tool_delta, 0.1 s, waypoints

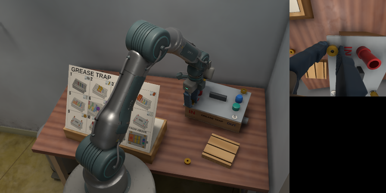R 164 1059 988, 0 100 0, 67 0 75, 27. Base. Camera 1197, -4 72 69, 100 6 0

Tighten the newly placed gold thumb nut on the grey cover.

R489494500500500611496 B501500500
